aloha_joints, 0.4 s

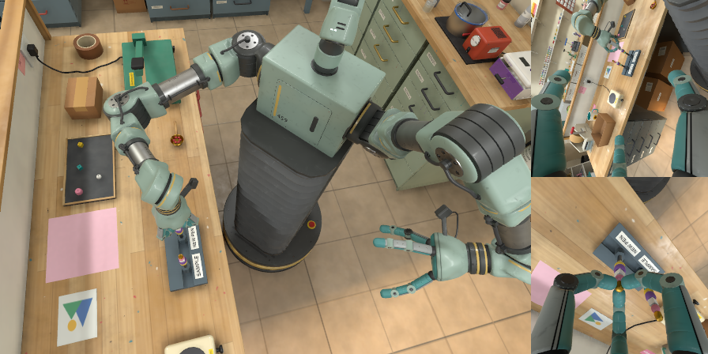R joints 80 27 -73 99 -144 130 140, 500 -107 154, 0 0 -100, 45 89 0, 8, tips 0 -13 131, 11 5 132, -10 5 132. L joints 148 12 111 117 7 132 29, 329 353 382, 38 -79 -48, -89 -18 -41, 142, tips 0 82 147, 71 -41 147, -71 -41 147. Torso joints 437. Base. Camera 660 190 1037, -44 -19 -88, -57 81 11
[2.581, 0.210, 1.930, 2.050, 0.130, 2.306, 0.498, 1.00, 0.000, 0.082, 0.147, 0.071, -0.041, 0.147, -0.071, -0.041, 0.147, 1.395, 0.463, -1.275, 1.733, -2.521, 2.270, 2.446, 0.06, 0.000, -0.013, 0.131, 0.011, 0.005, 0.132, -0.010, 0.005, 0.132, 0.437, 0.000, 0.000, 0.000]

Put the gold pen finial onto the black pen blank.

[2.582, 0.210, 1.930, 2.050, 0.130, 2.306, 0.498, 1.00, 0.000, 0.082, 0.147, 0.071, -0.041, 0.147, -0.071, -0.041, 0.147, 1.386, 0.458, -1.261, 1.731, -2.542, 2.290, 2.568, 0.00, 0.000, -0.011, 0.131, 0.007, 0.004, 0.129, -0.007, 0.003, 0.130, 0.437, 0.000, 0.000, 0.000]
